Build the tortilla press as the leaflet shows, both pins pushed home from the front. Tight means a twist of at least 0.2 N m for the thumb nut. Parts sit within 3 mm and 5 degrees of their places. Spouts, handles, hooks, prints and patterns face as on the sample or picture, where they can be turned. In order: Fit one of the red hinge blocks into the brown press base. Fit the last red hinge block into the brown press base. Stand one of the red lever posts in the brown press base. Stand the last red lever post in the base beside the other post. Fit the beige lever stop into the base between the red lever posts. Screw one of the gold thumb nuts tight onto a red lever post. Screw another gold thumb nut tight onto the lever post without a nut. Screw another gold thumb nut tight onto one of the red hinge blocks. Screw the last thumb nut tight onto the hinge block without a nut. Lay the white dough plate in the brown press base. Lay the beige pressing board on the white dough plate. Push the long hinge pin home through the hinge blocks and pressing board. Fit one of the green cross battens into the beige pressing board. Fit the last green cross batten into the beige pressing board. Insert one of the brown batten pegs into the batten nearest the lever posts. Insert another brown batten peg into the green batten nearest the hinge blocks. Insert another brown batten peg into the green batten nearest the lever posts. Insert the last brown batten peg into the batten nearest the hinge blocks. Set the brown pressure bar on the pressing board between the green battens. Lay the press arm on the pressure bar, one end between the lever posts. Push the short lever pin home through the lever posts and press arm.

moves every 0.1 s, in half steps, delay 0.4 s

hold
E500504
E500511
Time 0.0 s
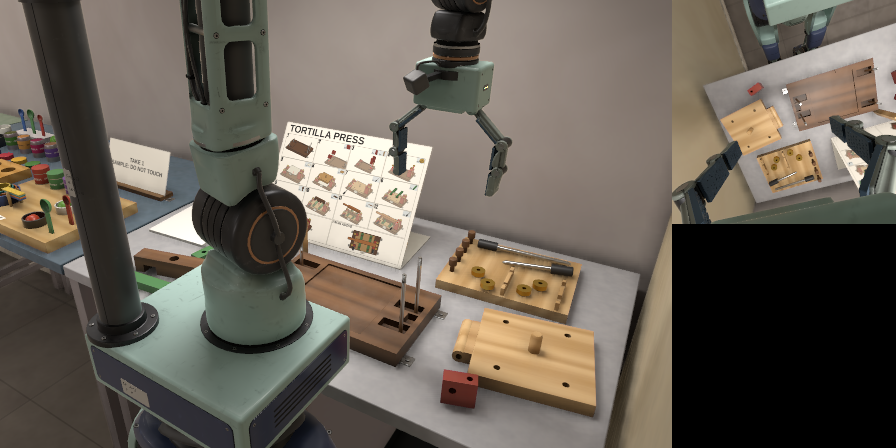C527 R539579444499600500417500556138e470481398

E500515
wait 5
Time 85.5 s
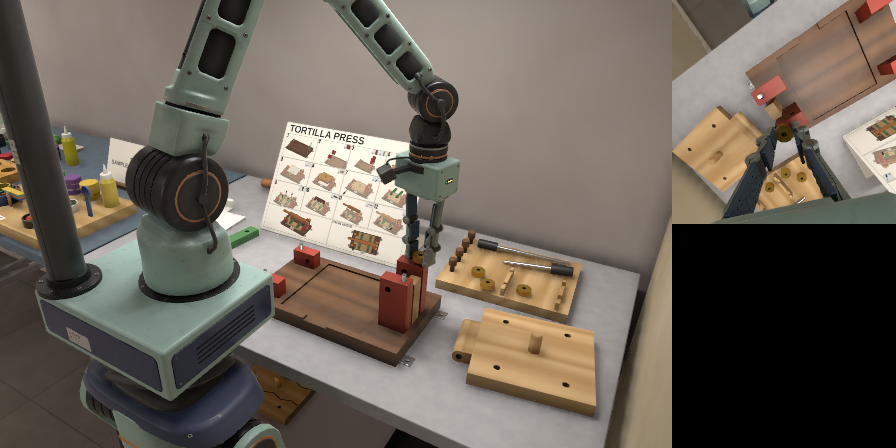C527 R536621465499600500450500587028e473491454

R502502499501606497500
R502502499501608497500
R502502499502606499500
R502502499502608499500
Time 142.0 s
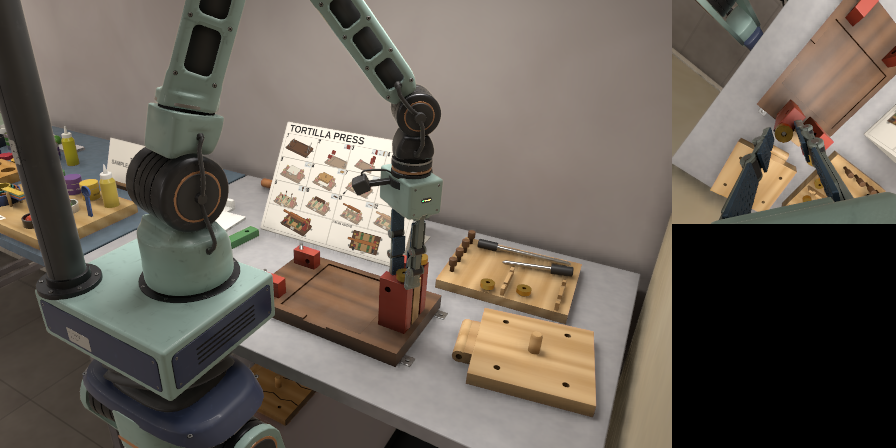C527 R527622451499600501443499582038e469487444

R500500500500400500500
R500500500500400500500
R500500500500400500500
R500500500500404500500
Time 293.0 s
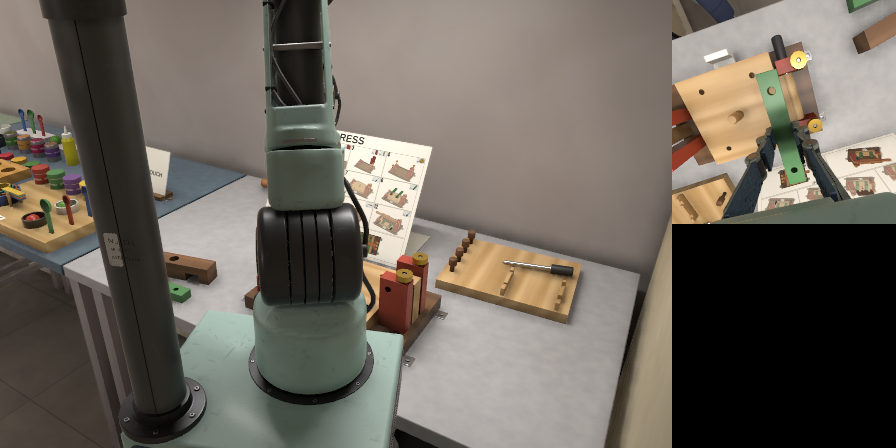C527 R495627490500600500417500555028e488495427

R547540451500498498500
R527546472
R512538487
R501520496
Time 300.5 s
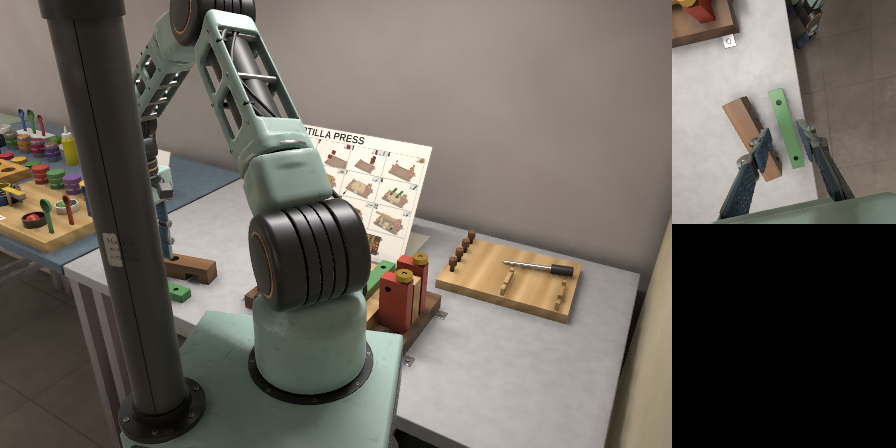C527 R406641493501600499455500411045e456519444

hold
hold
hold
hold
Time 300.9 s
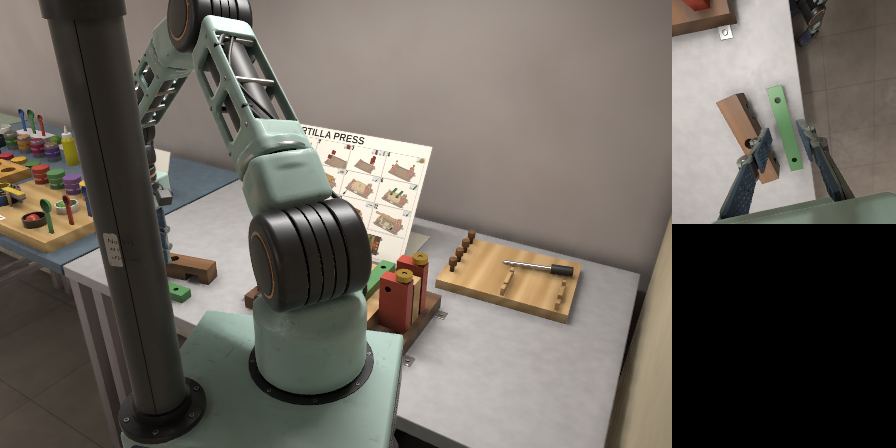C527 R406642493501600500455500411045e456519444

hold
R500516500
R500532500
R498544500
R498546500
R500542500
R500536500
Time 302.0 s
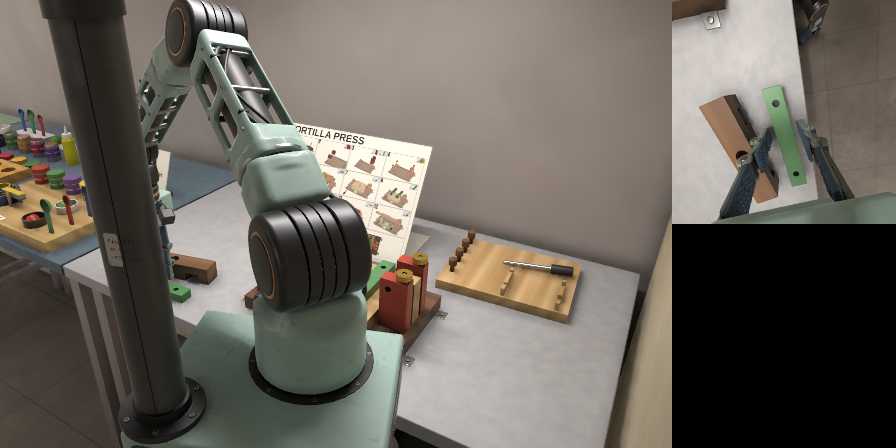C527 R405654493501600499455500411045e453527448

R500500500500500500460
R500500500500500500460
R500500500500500500463
hold
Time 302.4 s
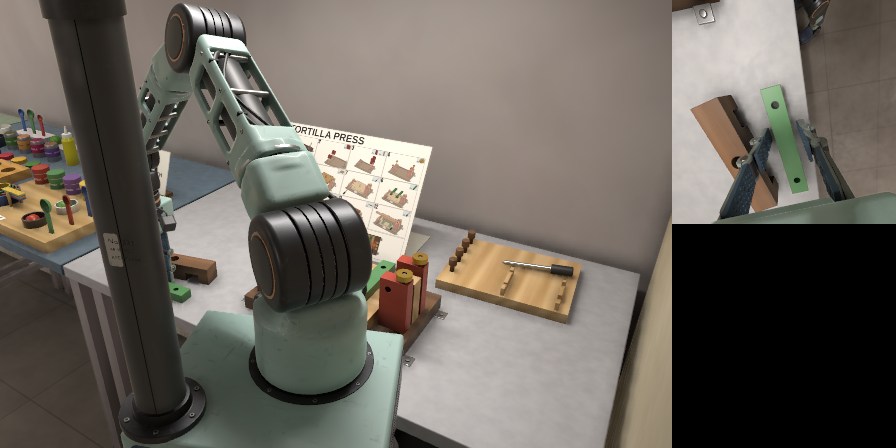C527 R405655493501600500455500411041e453527448

hold
hold
hold
R500484500
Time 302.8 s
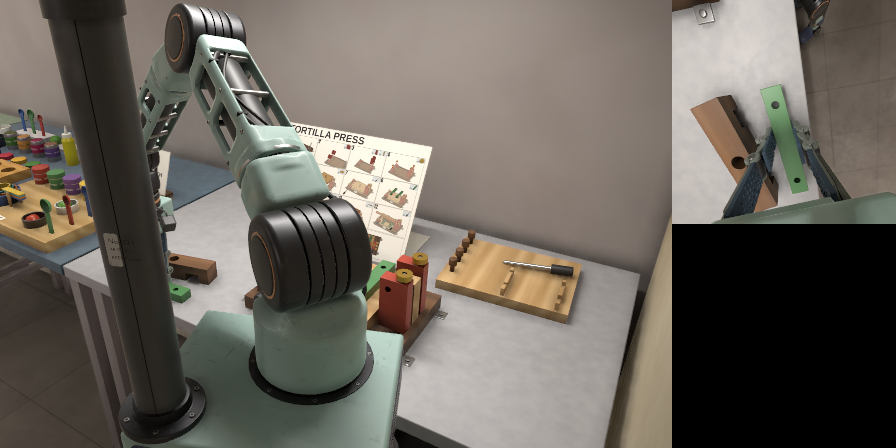C527 R405655493501600500455500411028e453527448

R502466500
R508442498500504500500
R518426498500510500500
R536426494498520500500
R554432493498530500500
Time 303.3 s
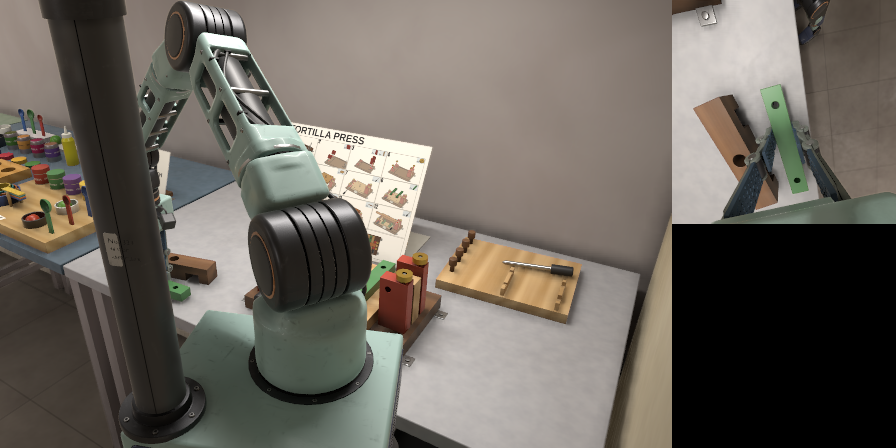C527 R406650493501600500454500411028e454525447

R576448490498542500500
R589466487500552498500
R597482485500556498500
R601490484500558500500
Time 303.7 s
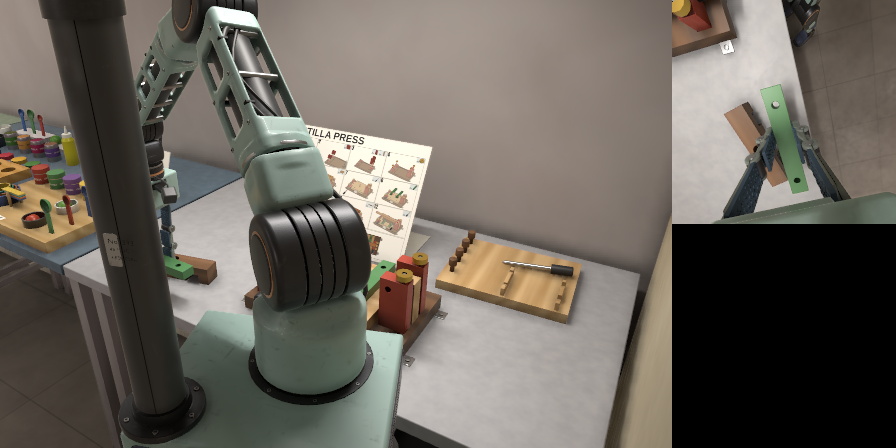C527 R413636492500600500442500419028e461513441

R603494486498558500500
R601494486498558498500
R601492484498558498500
R603492484500558498500
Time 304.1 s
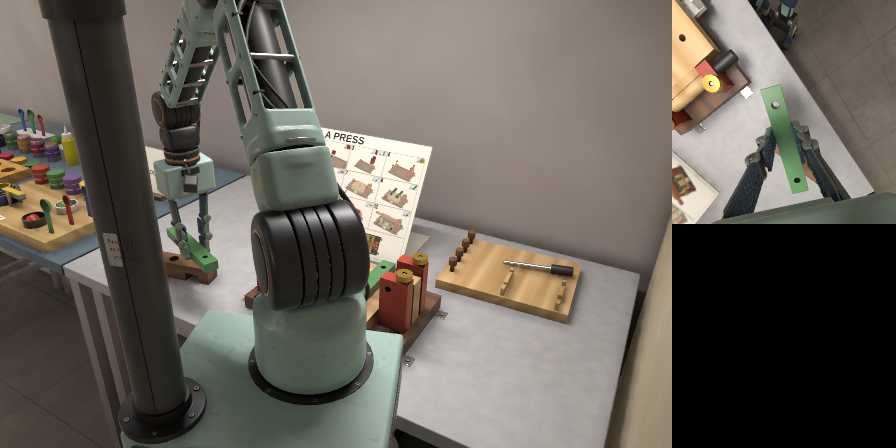C527 R434631489500600500414500449028e470502433

R605492486500558500500
R603492486500558500500
R603494486500558498500
R601498484500556498500
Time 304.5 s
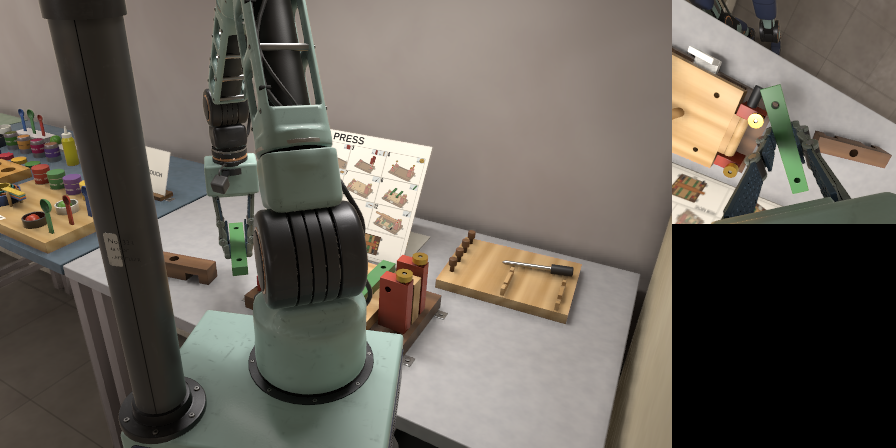C527 R459629485500600500400500497028e477497427

R585516486500548498500
R567536490500540498500
R538542496500522498500
R516536499500508500500
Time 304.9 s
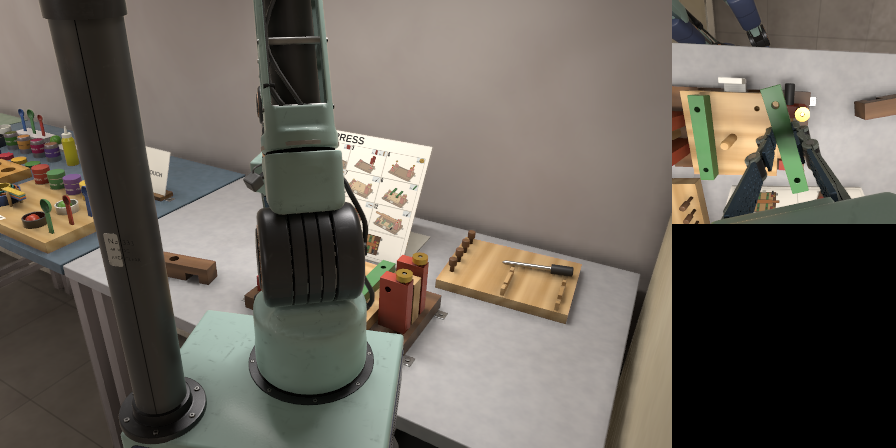C527 R481628481499600500408499540028e484493423

R503520497
hold
R498500500
hold
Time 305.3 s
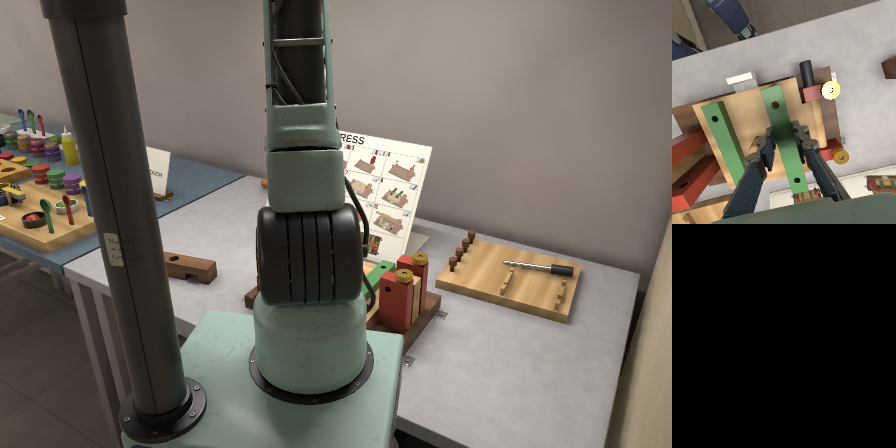C527 R489637480500600499415500553028e486496428

hold
hold
hold
hold
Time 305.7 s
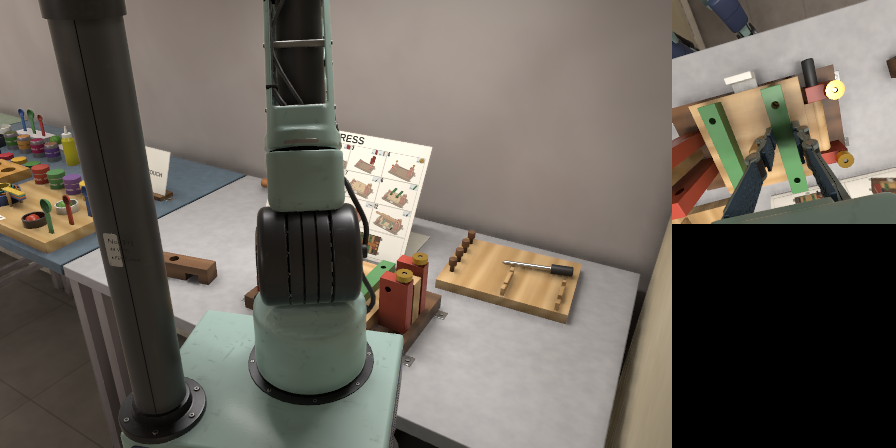C527 R488637480500600500415500553028e486496428

hold
R500502500
R500506500
R500508500
R500510498
R500510498
R500510500
R500510500
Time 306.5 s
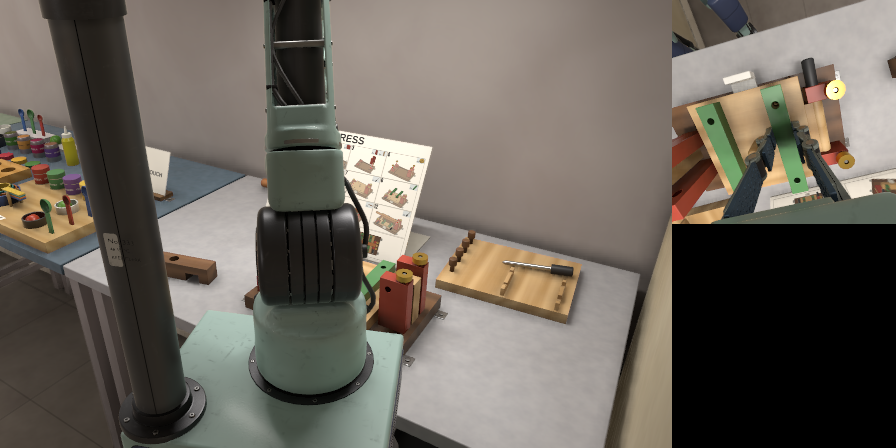C527 R488638480500600500415500553028e486497429

R500510500
R500508500
R500500500
hold
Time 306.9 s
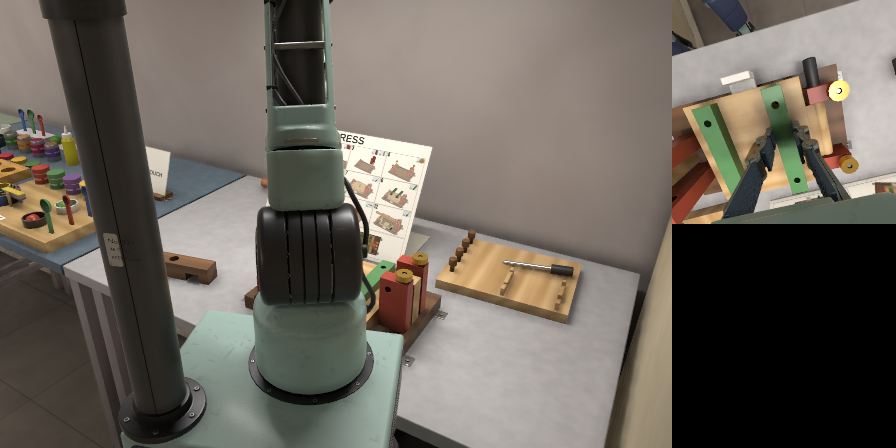C527 R488641480500600500415500553028e486498431

hold
hold
hold
hold
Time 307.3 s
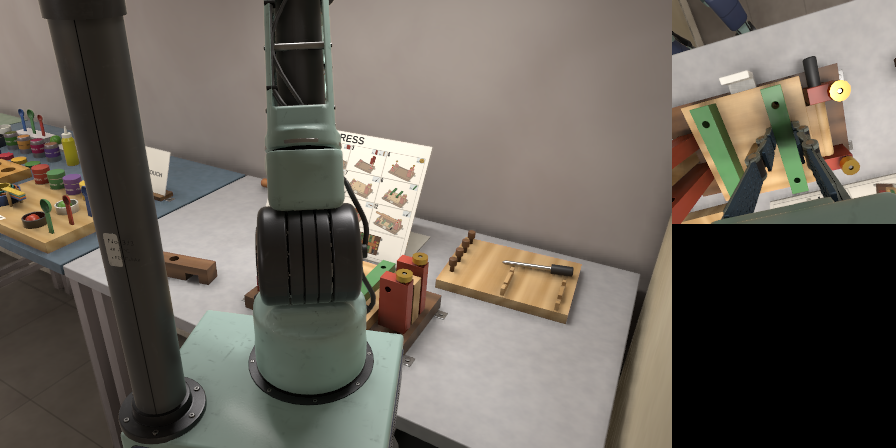C527 R488641480500600500415500553028e486498431

R500500500500500500511
hold
hold
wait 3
R500484500
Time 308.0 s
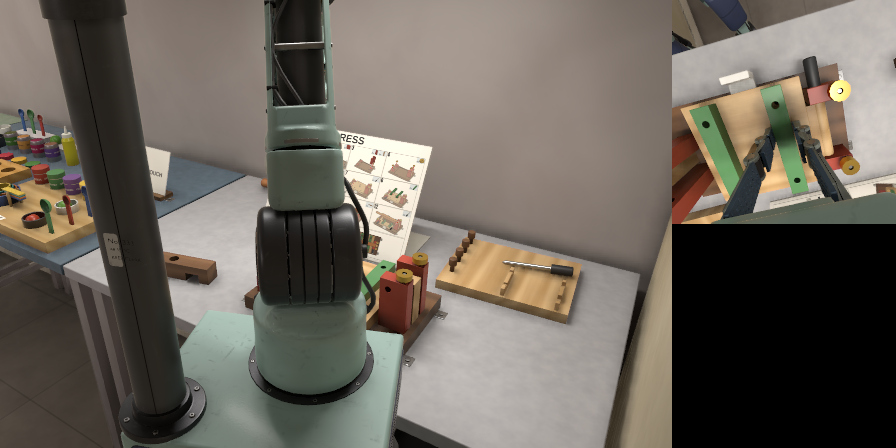C527 R488641480500600500415500553039e486498431

R502464502
R515442505502502500500
R530432508503504497500
R546450513503504497500
R559474518505506497500
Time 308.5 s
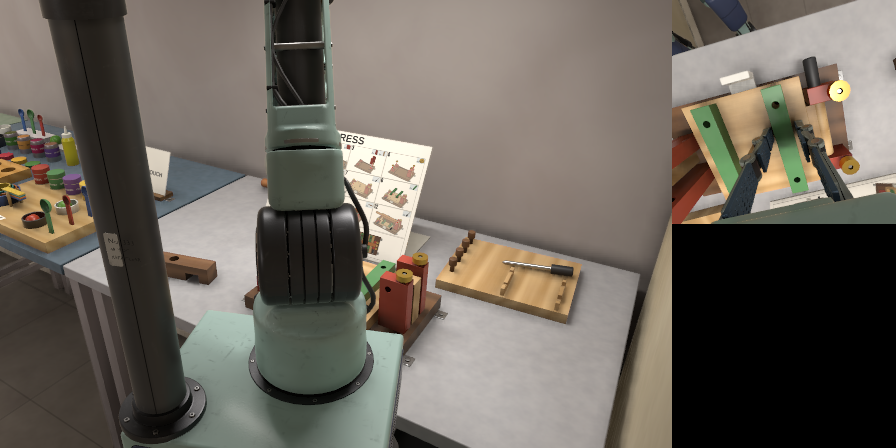C527 R489637480500600500415500553039e486496428

R569492524507508494500
R575500527507508494500
R585502533507508494500
R595502541509510492500
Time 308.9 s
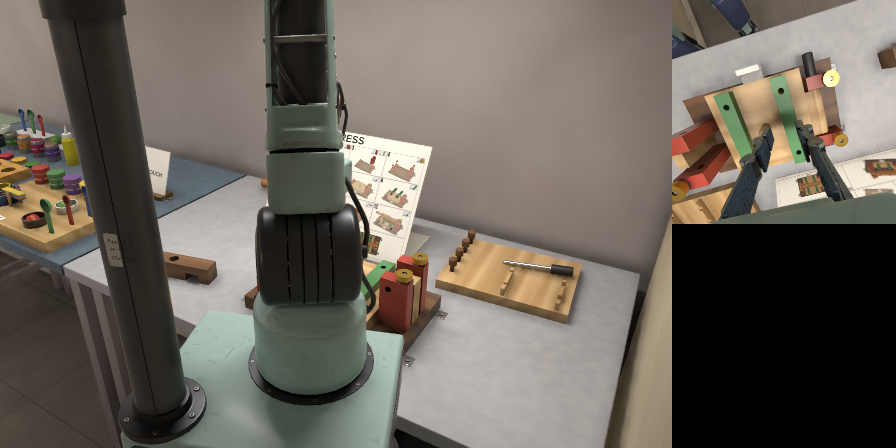C527 R496626482501600503416500555039e489492421

R600504546510512492500
R598504548510510492500
R597506551509510492500
R591506554509508492500
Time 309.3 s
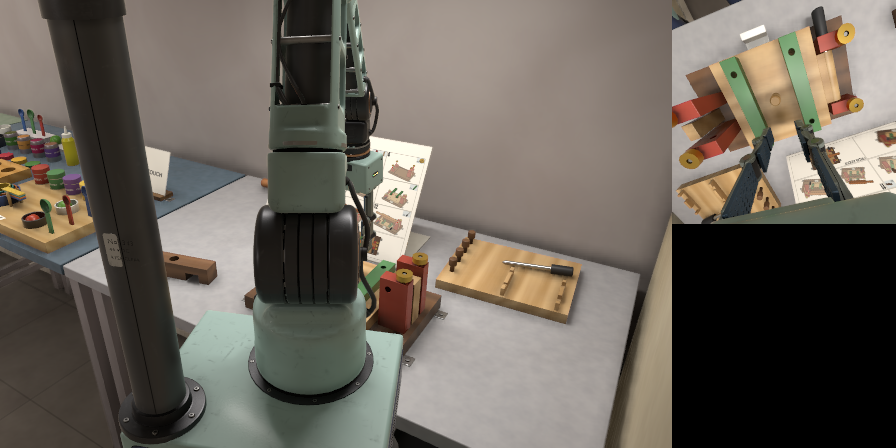C527 R516626490506599508421500561039e494494425

R590508558509508492500
R589508561509508492500
R585508564507508492500
R584508566507508492500
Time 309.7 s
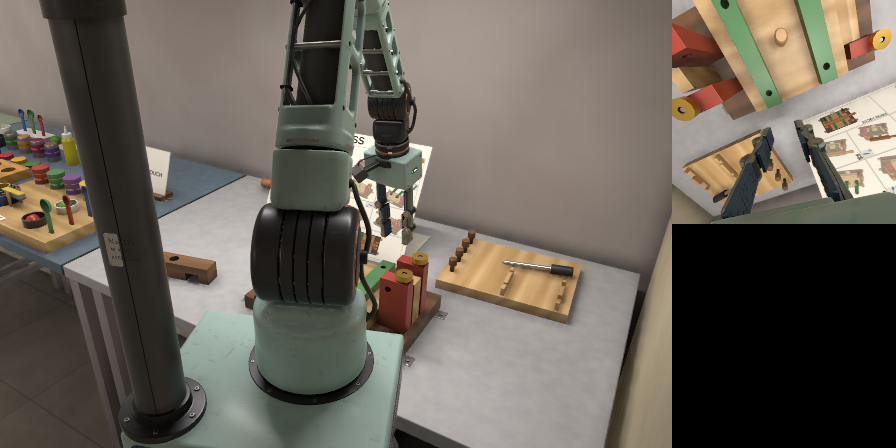C527 R535627500512598513425500566039e501500432

R584510566509508492500
R584510566509508492500
R577508563507508494500
R570508559507506494500
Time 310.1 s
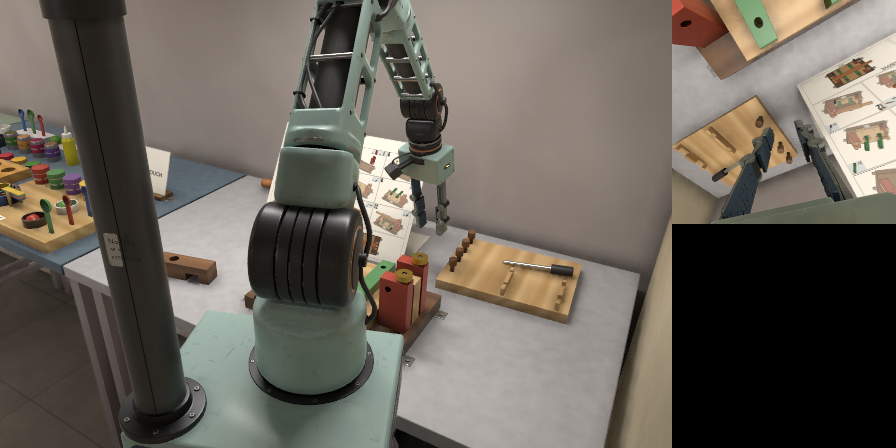C527 R557629515518597517430501571039e508510442

R555506546505504495500
R535504529503502495500
R516500515503502497500
hold
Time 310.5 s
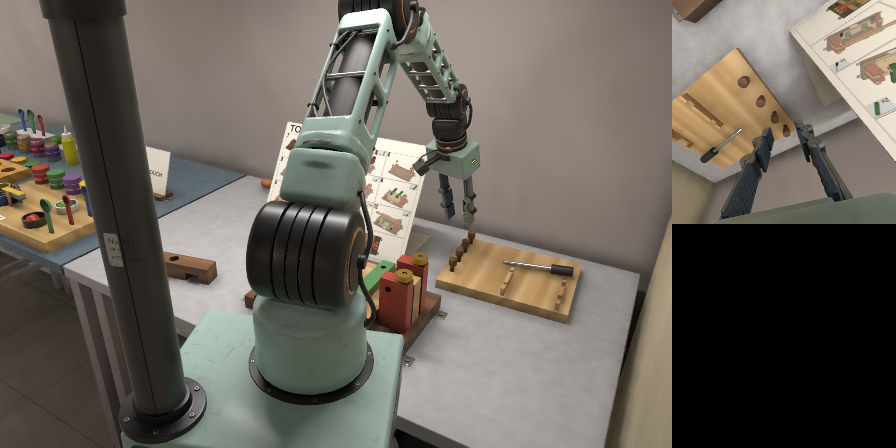C527 R574631529524595520434500575039e516522450

R500500500
hold
hold
hold
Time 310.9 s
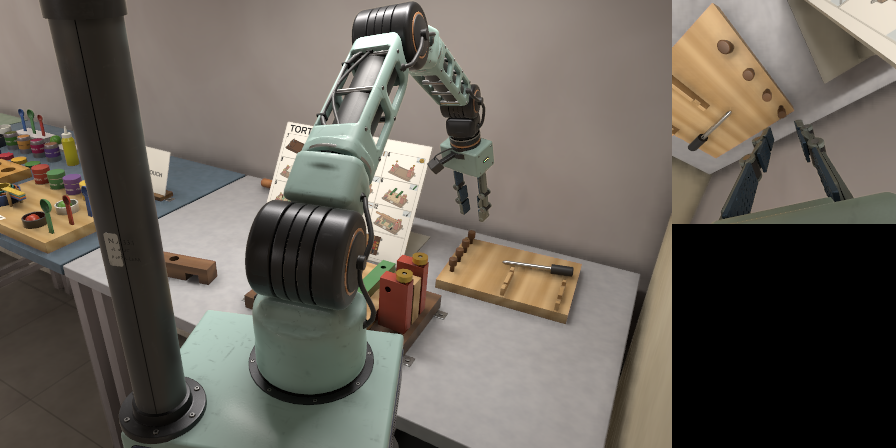C527 R579632533526594521435500576039e518527452

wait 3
R500516500
R500532500
R500546500
R500548500
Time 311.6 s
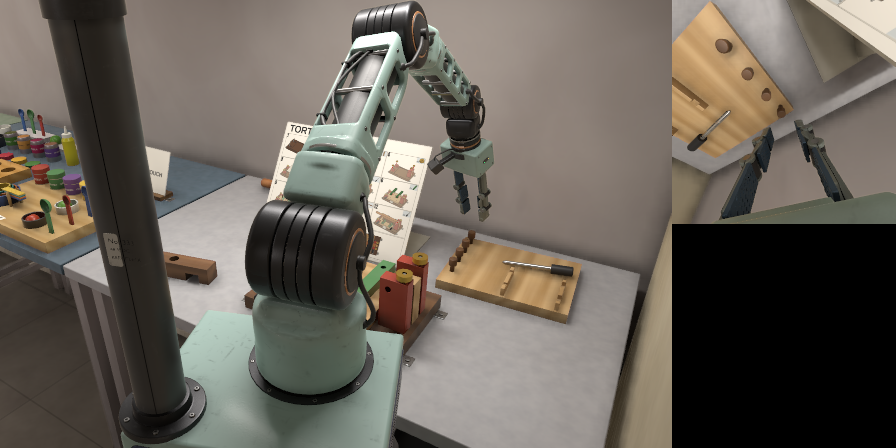C527 R579632533526594522435500576039e518527452

R500544500
R500532500
R500520500
R500506500
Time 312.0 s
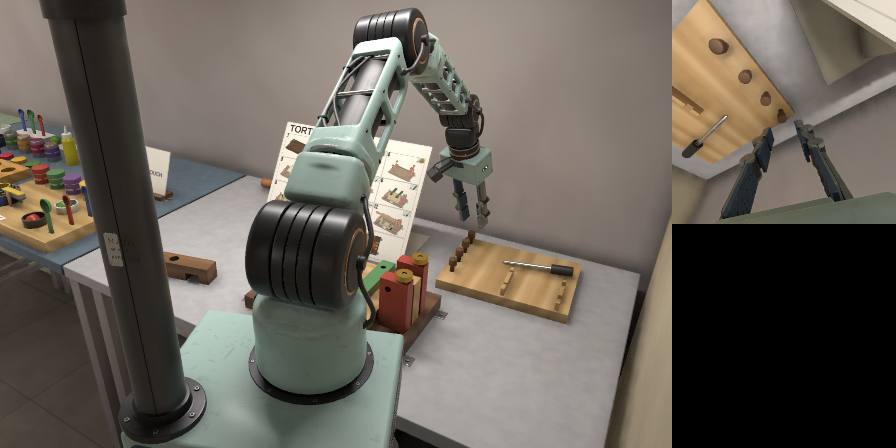C527 R579640533526594521435500576039e519531454

hold
hold
R500500500500500500460
hold
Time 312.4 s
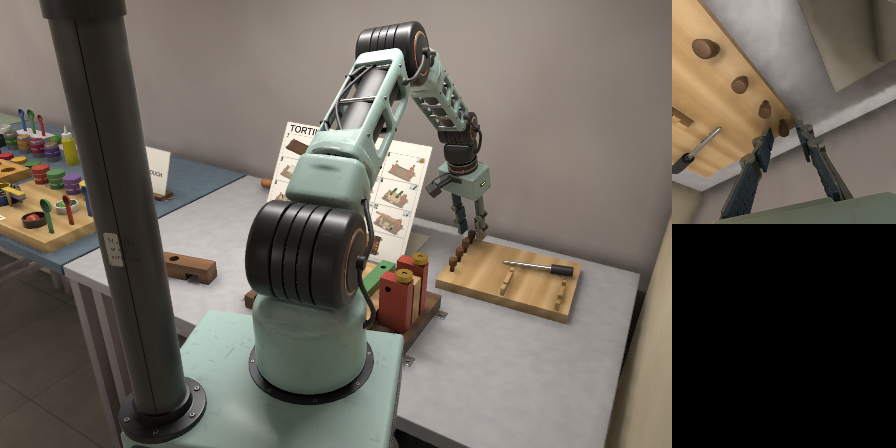C527 R579646533526594522435500576039e519534455

hold
hold
hold
hold
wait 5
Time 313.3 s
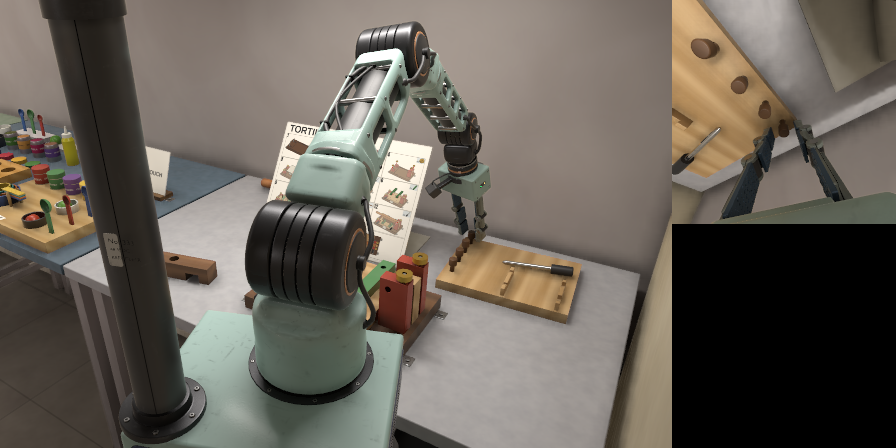C527 R579646533526594522435500576026e519534455

hold
R500482500
R498462498
R490438492
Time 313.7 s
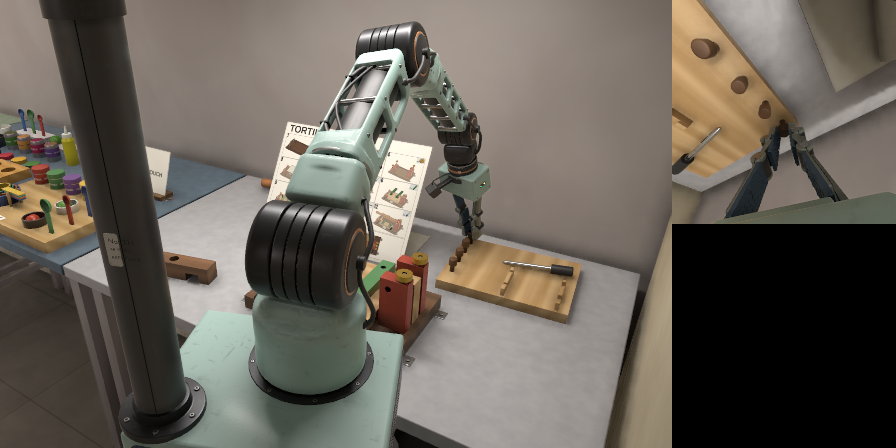C527 R579646533526594522435500576016e519534455

R478426482
R455440463
R432462441498502500500
R420478431
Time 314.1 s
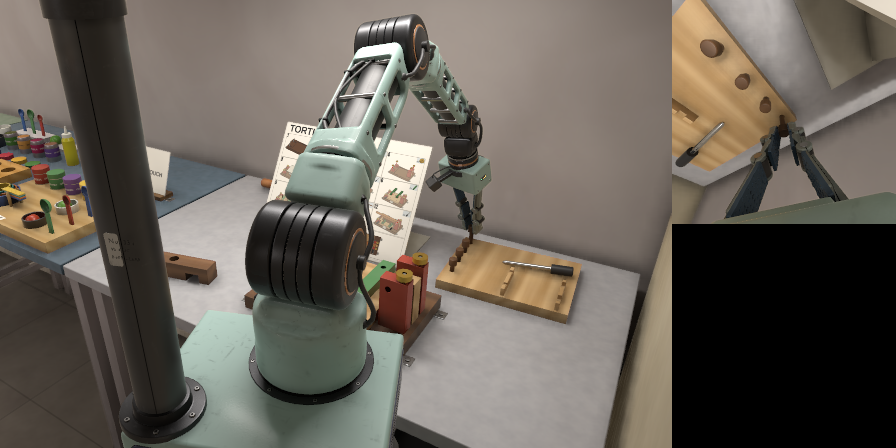C527 R578638532526594522435500576016e518528453

R419482429498502500500
R417486428498502500500
R417486428
R417486430498502500500
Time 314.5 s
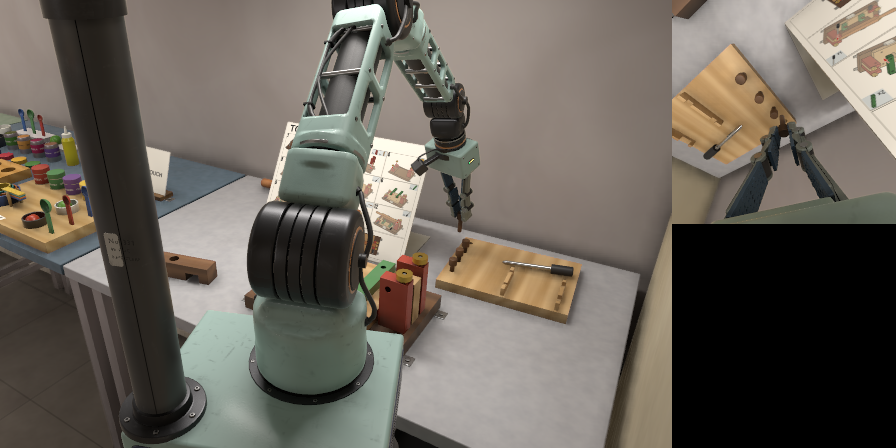C527 R562628519526594522436500577016e508512445

R417484428498504500500
R419484429
R417486430498502500500
R420488431
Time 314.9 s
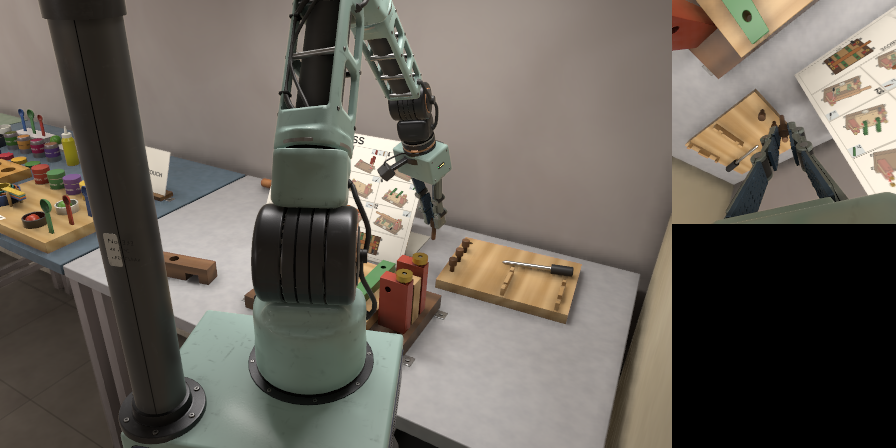C527 R546625505527594522436500577016e495500433

R429494437498502500500
R455512461
R476526483
R493522495
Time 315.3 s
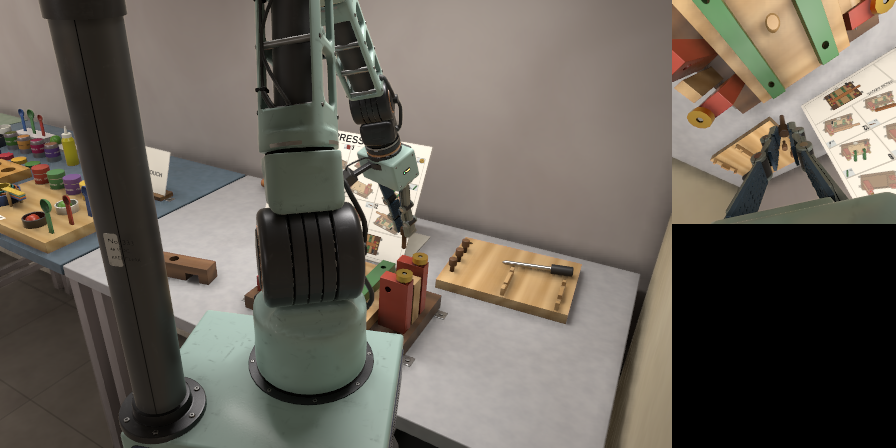C527 R527621487527594521438500578016e483491420

hold
R500500498
hold
hold
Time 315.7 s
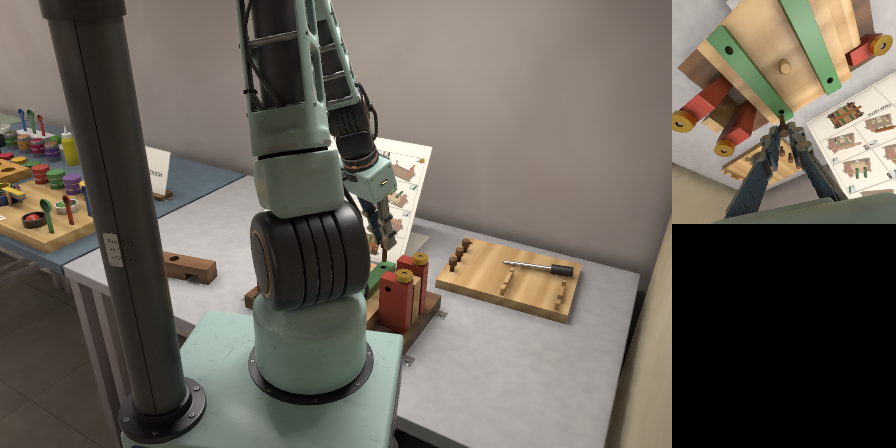C527 R522625484527594520438501579016e479491418

hold
hold
hold
R500506502500500502500
R500514502
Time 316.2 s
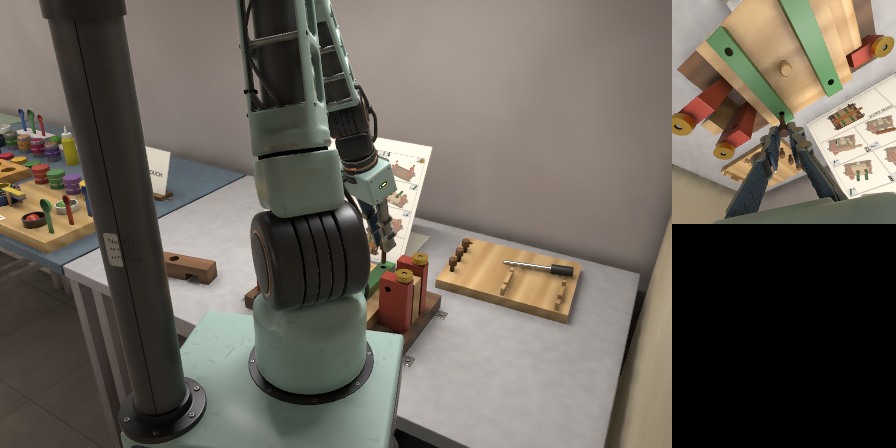C527 R522625483527594520438501579016e479491418

R500514500
R498510500502500500500
R500504498
R499504496
R498506498
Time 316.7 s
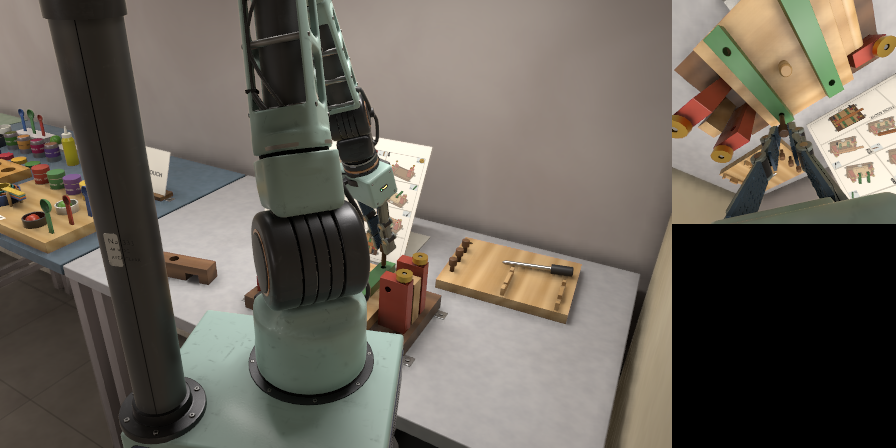C527 R522627484526594520438500579016e480492420

R498512500
R500522500
R500526498
R500520498
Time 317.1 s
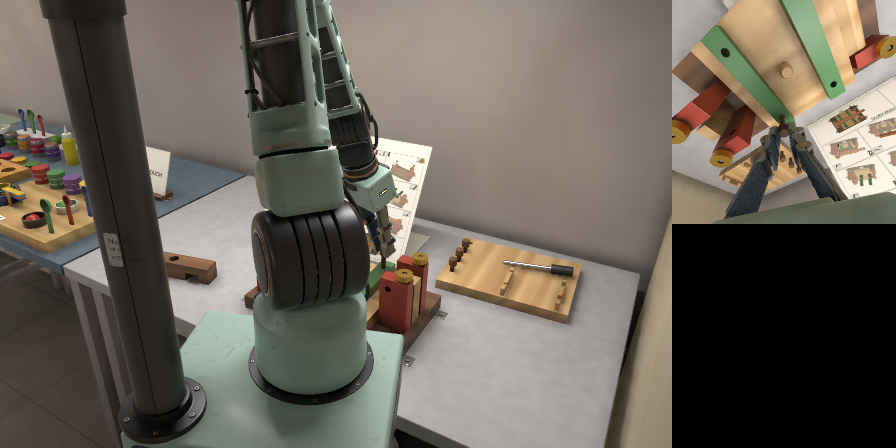C527 R522628483527594522438499579016e479492420

hold
hold
hold
R500516498
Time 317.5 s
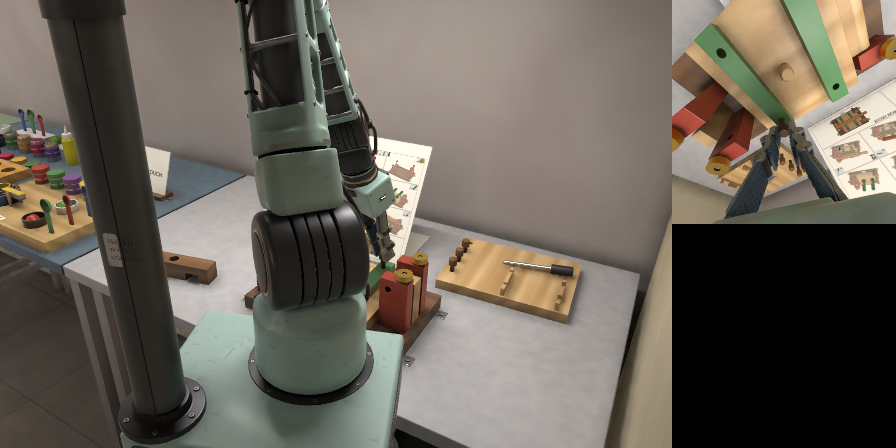C527 R522631483527594522438499579016e479494423

R500522498
R500526498
R502526498
R500526498
R500524498
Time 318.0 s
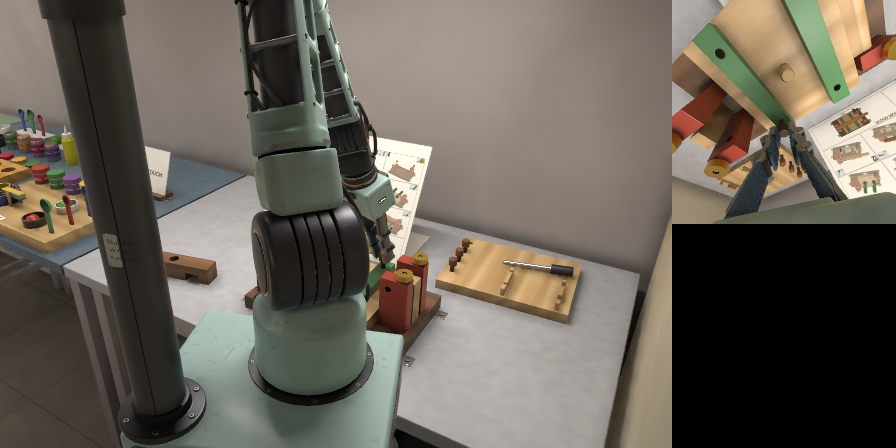C527 R522632483527594522438499579016e479494424

R500518498
hold
hold
R500508498
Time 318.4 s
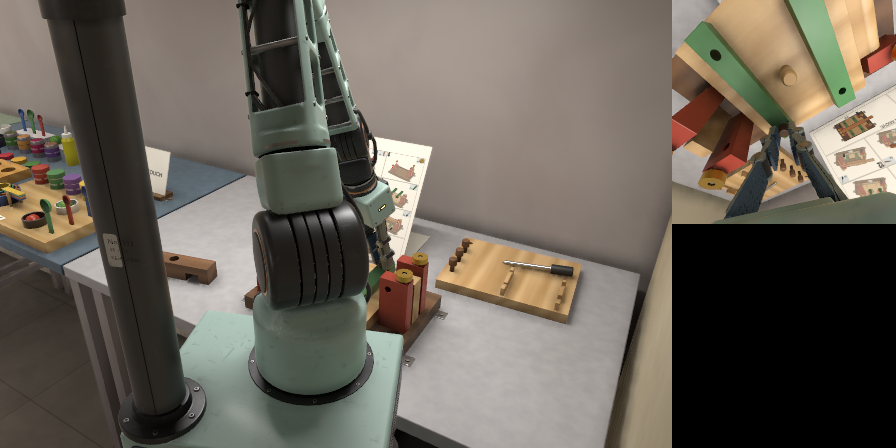C527 R522636483527594522438499579016e479496427

R500504500
hold
hold
R500500500500500500500
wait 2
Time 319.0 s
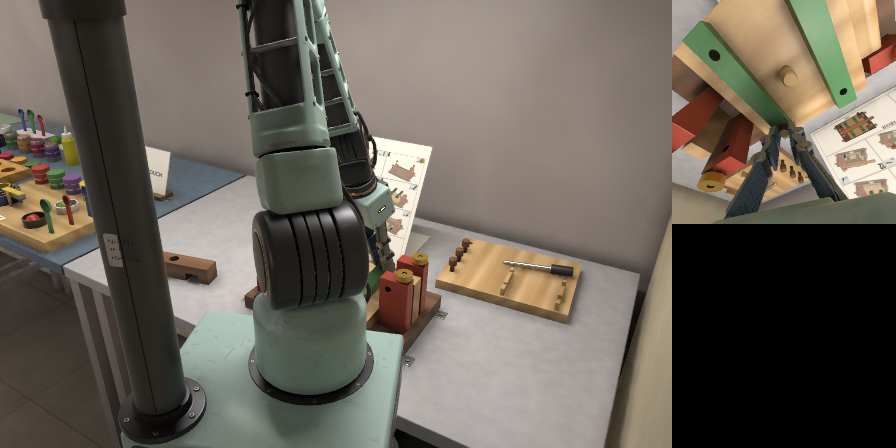C527 R522636483527594522438499579016e479496427

hold
R500500500500500500510
R500500500500500500507
hold
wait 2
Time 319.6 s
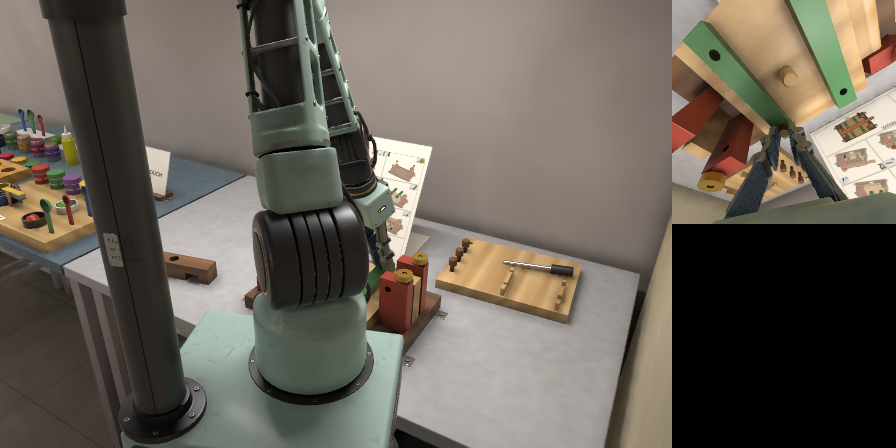C527 R522636483527594522438499579016e479496427

hold
R500492500
R500480500498500500500
R500464500
R500456500
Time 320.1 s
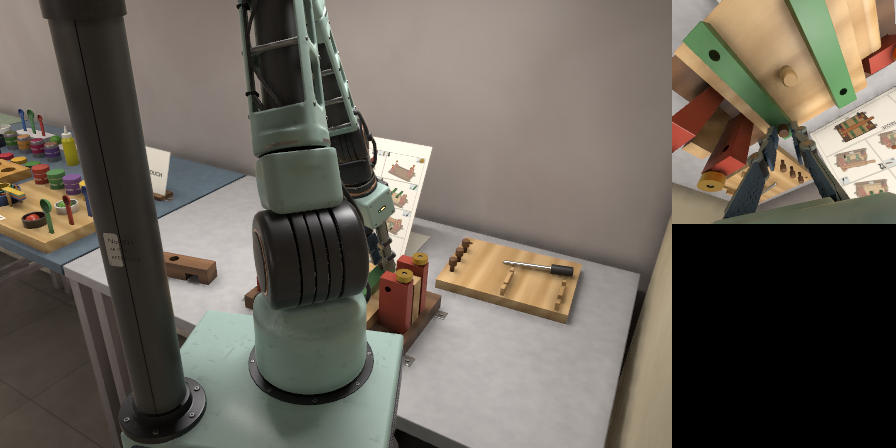C527 R522636483527594522438499579023e479496427

R500462500
R500472500
R500486500
hold
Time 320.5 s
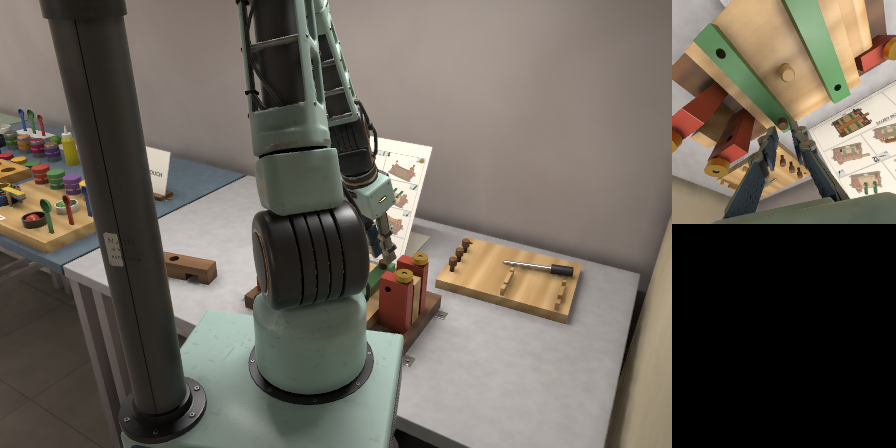C527 R522628483526594521438500579023e479493421

hold
hold
hold
R510500510500502502516
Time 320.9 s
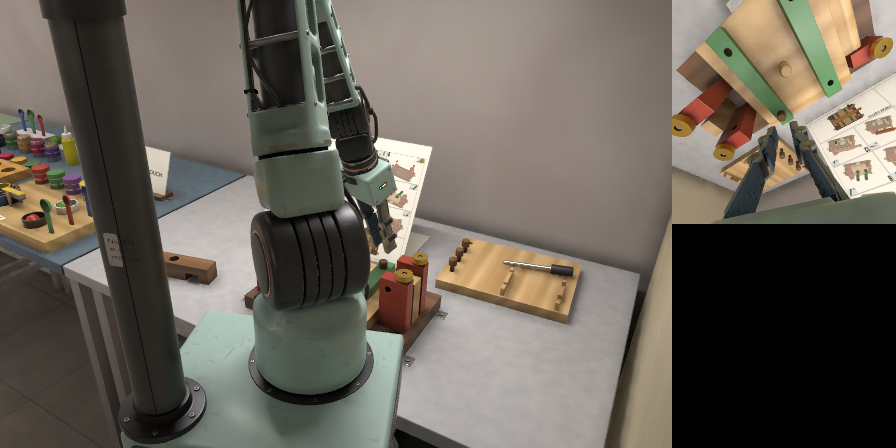C527 R522625483526594521438500579023e480491418

R525502521497504505500
R546504533493508508500
R561504544492510510500
R571504554492512512500
R576504557492512512500
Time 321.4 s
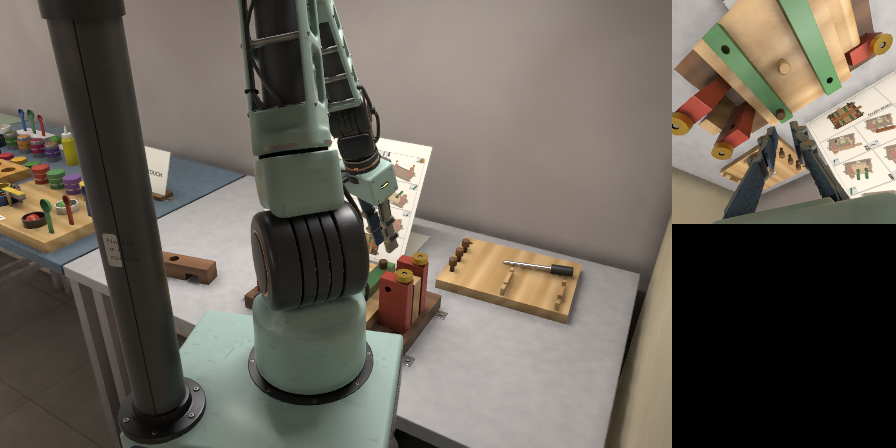C527 R524625485525595520439500580033e482492420

R580504558492512512500
R580504558494514511500
R578504559494514511500
R577502561494512511500
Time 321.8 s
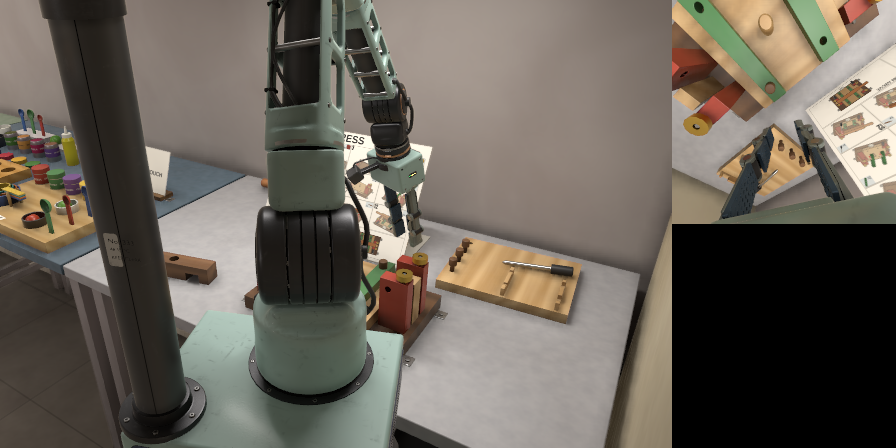C527 R539626496519598511447500585039e494499432

R577504561495512513500
R579504561497512513500
R573508556496512511500
R560514549498510509500
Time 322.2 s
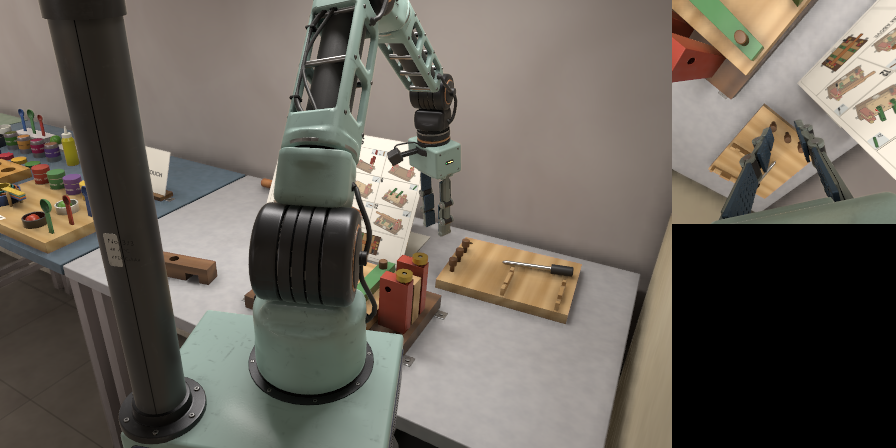C527 R556627509510599504456501590039e507512444

R540522532499506506500
R518524517
R506514507
hold
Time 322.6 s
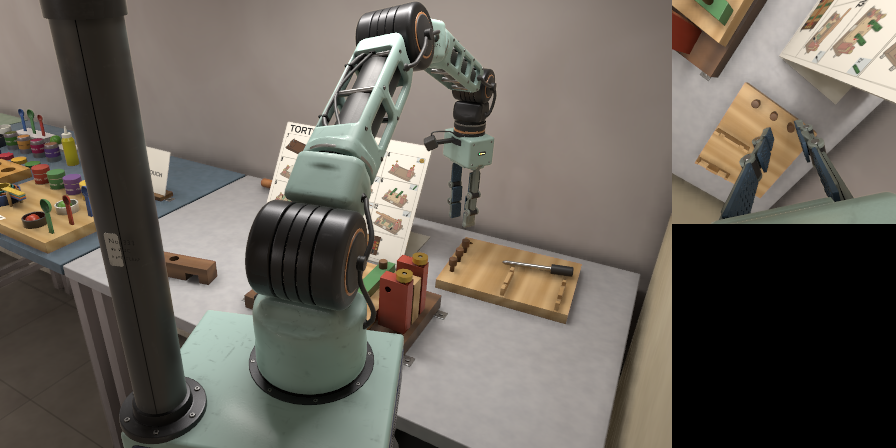C527 R572629521500600499464502593039e523533454

R500500500
hold
hold
hold
